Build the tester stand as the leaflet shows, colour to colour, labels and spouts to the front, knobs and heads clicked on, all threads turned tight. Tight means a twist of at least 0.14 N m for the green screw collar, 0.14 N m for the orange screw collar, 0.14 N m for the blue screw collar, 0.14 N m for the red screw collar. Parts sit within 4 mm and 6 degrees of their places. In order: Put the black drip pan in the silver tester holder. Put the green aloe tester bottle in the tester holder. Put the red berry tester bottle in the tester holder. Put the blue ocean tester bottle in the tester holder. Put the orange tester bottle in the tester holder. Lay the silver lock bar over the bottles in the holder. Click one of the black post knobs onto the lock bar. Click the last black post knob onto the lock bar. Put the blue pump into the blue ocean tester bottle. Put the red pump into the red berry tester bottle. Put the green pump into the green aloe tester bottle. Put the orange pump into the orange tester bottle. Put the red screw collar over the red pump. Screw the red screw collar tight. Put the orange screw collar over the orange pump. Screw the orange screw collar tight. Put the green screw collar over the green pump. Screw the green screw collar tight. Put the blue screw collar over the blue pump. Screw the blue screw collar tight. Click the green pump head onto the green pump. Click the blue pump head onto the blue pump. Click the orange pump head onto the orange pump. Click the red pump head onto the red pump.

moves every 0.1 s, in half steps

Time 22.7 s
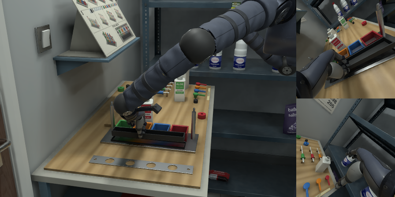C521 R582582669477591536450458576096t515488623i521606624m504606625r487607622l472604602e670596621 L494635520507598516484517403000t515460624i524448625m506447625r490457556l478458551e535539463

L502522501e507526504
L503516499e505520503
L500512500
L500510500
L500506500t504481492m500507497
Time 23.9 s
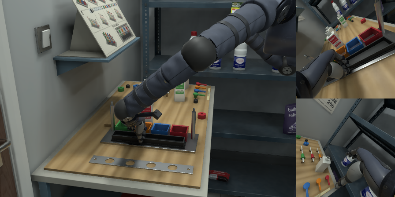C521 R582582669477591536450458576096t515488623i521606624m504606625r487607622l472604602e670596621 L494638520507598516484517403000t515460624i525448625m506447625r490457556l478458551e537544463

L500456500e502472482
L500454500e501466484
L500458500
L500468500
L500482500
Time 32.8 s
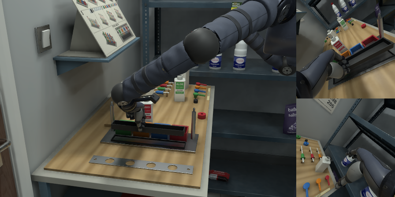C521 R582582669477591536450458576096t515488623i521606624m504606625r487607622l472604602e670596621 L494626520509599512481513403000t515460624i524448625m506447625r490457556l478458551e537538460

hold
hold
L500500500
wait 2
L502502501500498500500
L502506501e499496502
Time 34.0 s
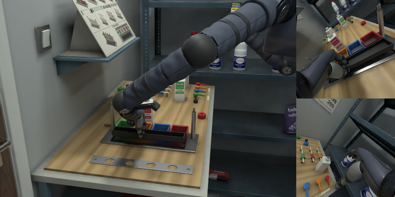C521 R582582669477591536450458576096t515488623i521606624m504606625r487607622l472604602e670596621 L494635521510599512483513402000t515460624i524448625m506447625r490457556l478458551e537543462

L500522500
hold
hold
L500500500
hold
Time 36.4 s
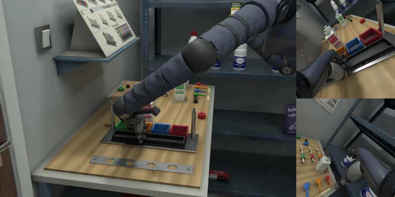C521 R582582669477591536450458576096t515488623i521606624m504606625r487607622l472604602e670596621 L494638521509599512483513402011t515466624i524441625m506440625r490458558l478459553e537546464

L500488500r500501503l501502504
L500482500r500503504l501501504
L501480498r500502503l501501504
L501480498r500501503l500500503
L502486501r500500502
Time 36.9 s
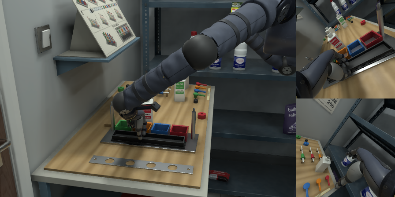C521 R582582669477591536450458576096t515488623i521606624m504606625r487607622l472604602e670596621 L495634521509599512483513402013t515468624i524439625m506439625r490461564l479461559e537542462

hold
Lr500499501
hold
hold
L499510497
L501520496
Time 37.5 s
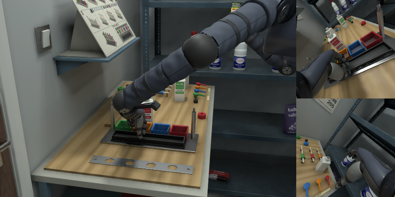C521 R582582669477591536450458576096t515488623i521606624m504606625r487607622l472604602e670596621 L494634520509599512483513402013t515468624i524439625m506439625r490459566l479461559e537543462

L499524497
L498524499
L500518500
L501510498
L499504497
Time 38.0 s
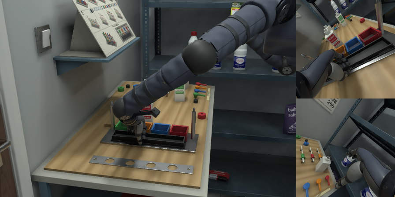C521 R582582669477591536450458576096t515488623i521606624m504606625r487607622l472604602e670596621 L494639520509599512483513402013t515468624i524439625m506439625r490459566l479461559e537547464

L499500494
L499500494
L498500492
hold
L499500494
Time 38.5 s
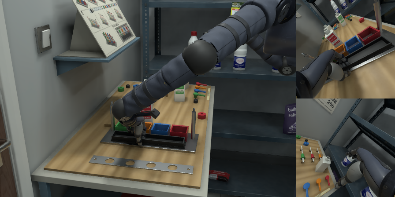C521 R582582669477591536450458576096t515488623i521606624m504606625r487607622l472604602e670596621 L494639518509599512483513402014t515468624i524439625m506439626r490459566l479461559e537547464

L499500497
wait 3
Lm501501499
hold
hold
L500498500
L500492500
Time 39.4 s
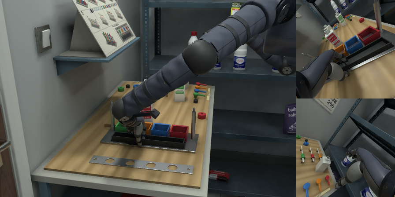C521 R582582669477591536450458576096t515488623i521606624m504606625r487607622l472604602e670596621 L494639518509599512483513402014t515468624i524439625m507439625r490459566l479461559e537547464

L501472503m499501500
L503454507
L507456514500496500500m499500500
L510468521500494500500
L509482516500496500500
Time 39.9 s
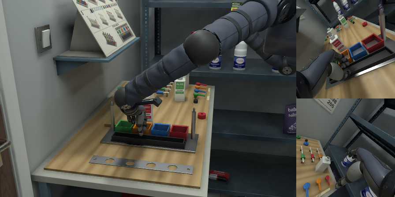C521 R582582669477591536450458576096t515488623i521606624m504606625r487607622l472604602e670596621 L495630521509599512486513402014t515468624i524439625m506439625r490459566l479461559e538539460

Le496486499
hold
hold
hold
L500500500i500499500
Lt500505501i500493501m500503498
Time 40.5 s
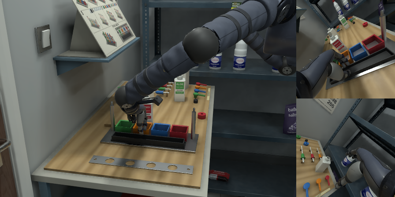C521 R582582669477591536450458576096t515488623i521606624m504606625r487607622l472604602e670596621 L495629522509599512486513402014t515468624i524439625m506439625r490459566l479461559e537538460

Lt499518503i498479503m499513486
Lt500533501i496466501m499518468
Lt500537498i493464497m500512458
Lt500529496i493475495m501504468
Lt500516497m501500483
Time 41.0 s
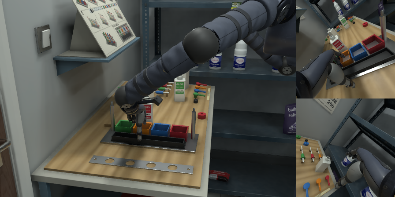C521 R582582669477591536450458576096t515488623i521606624m504606625r487607622l472604602e670596621 L495629522509599512486513402067t515509624i517397624m506456580r490459566l479461559e537538460

Lm501501494
Li499499500m500500495
Lm500500497
hold
L502496504500498500500t500496501i500510502
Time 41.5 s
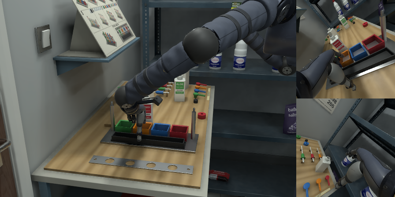C521 R582582669477591536450458576096t515488623i521606624m504606625r487607622l472604602e670596621 L495629522509599512486513402072t515512623i515394624m506457574r490459566l479461559e537538460

L510482521500492500500t500489502i500512502
L518466541499486502500t500488501i500512501
L528452562499478502500t500487500i500511500
L532442574497474501500t500490500i500511500
L533442577497474501500t500489500i500511500
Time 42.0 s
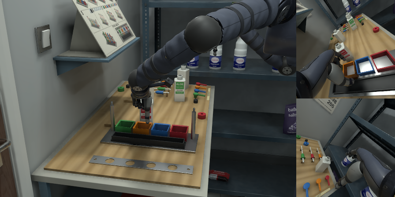C521 R582582669477591536450458576096t515488623i521606624m504606625r487607622l472604602e670596621 L502618536506599511504511401044t515495625i515415626m506457574r490459566l479461559e538530456

L531446576497474501500t500496500i500502500
L532454572497476501500t500500499i500501500
L529460568499478502500t500497500i500502500
L528464567500478500500
L529466572498478499500t500498500i500501500
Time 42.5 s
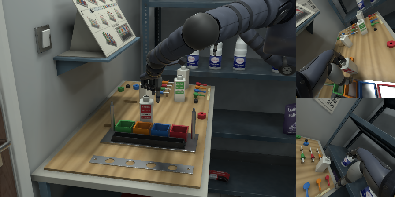C521 R582582669477591536450458576096t515488623i521606624m504606625r487607622l472604602e670596621 L510606556503599510525509403036t515489625i515419626m506457574r490459566l479461559e536528458

L530468578497476501500t500491499i500508499m500500498r500500499l500500499
L531472583497474501500t500501500i500501500m500499500r500500501l501500500
L531476590497472501500t500499500m500499500
L532480596497472501500i500496500m500500501r500500501l500500501
L534484600499472502500
